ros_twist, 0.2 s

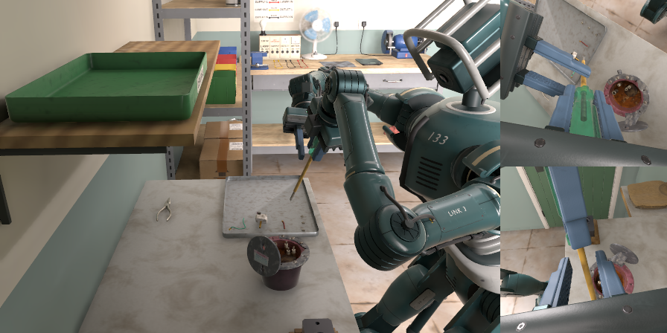R 380 -19 313, 3 83 -56, 99 5 14, 31. L 375 12 336, 13 -56 -82, -21 79 -57, 23. Base. Camera 568 956 703, -5 -92 -39, -100 5 -1

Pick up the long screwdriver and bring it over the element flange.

right_twist: {linear: {x: 0.033, y: -0.111, z: 0.060}, angular: {x: -0.01, y: 0.00, z: 0.08}}
right_gripper: {position: 0.031}
left_twist: {linear: {x: 0.000, y: 0.000, z: 0.000}, angular: {x: 0.00, y: 0.00, z: 0.00}}
left_gripper: {position: 0.000}
cmd_vel: {linear: {x: 0.000, y: 0.000}, angular: {z: 0.00}}
